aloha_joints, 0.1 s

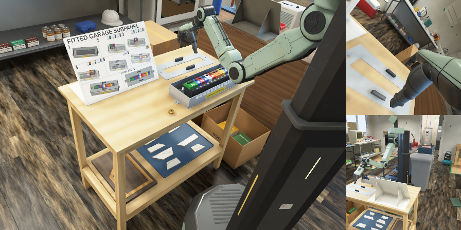R joints -26 32 89 -5 -83 -13, 704 289 125, 12 -18 -98, 83 56 0, 83, tips 19 -13 147, 20 125 148, 8 53 90, -13 48 80. Torso joints 618. Base. Camera -681 572 797, 75 -14 -64, -9 -99 10
[-0.451, 0.566, 1.546, -0.084, -1.444, -0.232, 0.72, 0.019, -0.013, 0.147, 0.020, 0.125, 0.148, 0.008, 0.053, 0.090, -0.013, 0.048, 0.080, 0.618, 0.000, 0.000, 0.000]

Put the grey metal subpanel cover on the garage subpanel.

[-0.447, 0.537, 1.513, -0.073, -1.377, -0.224, 0.72, 0.020, -0.013, 0.147, 0.020, 0.125, 0.148, 0.007, 0.052, 0.089, -0.013, 0.048, 0.079, 0.618, 0.000, 0.000, 0.000]
